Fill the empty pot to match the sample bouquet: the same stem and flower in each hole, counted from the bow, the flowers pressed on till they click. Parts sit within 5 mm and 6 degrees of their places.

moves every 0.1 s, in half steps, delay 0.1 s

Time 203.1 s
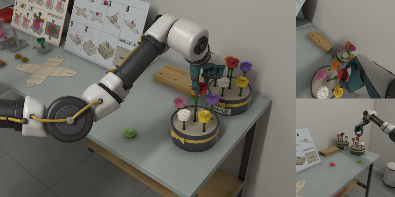C538 R530637432500600500561500580022t515521624i515571625m506545563r490543556l478542551e449614377

R485502497
R485502497
R487502498
R490502497
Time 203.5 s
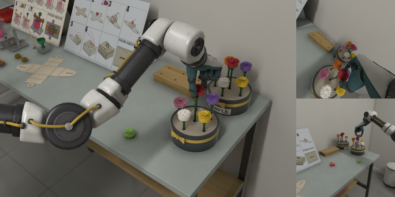C538 R528638432500600500561500580023t515521624i515571625m506545563r490543556l478542551e449615373

R494502498
R496500499
R496500499
R497500498
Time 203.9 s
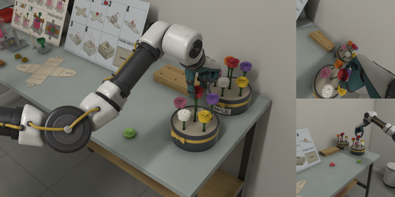C538 R527639432500600500561500580023t515521624i515571625m506545563r490543556l478542551e449616372

R497502498
R497504498
R494506498
R496506499
